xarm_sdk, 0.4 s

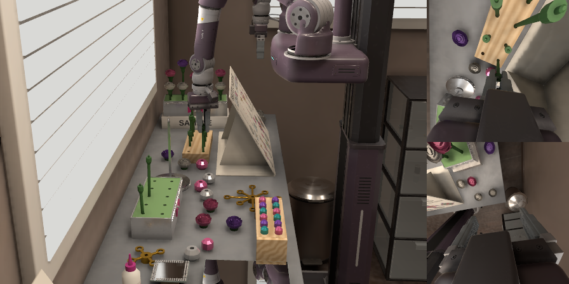R 174 -529 272, 0 0 -100, 0 -100 0, 94. L 370 -15 123, -1 1 -100, -97 -26 1, 13. Base. Camera 236 1750 741, 5 -93 -35, -100 -6 0
right.set_servo_cartesian([173.7, -529.1, 272.0, -179.9, 0.1, 0.0])
right.set_gripper_position(850)
left.set_servo_cartesian([370.0, -15.4, 122.8, 179.6, 0.5, -74.9])
left.set_gripper_position(120)
base.move(0.0, 0.0, 0.0)

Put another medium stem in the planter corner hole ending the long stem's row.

right.set_servo_cartesian([173.8, -529.1, 272.1, -179.9, 0.1, 0.0])
left.set_servo_cartesian([370.2, -15.7, 173.9, 179.6, 0.5, -74.9])
left.set_gripper_position(5)
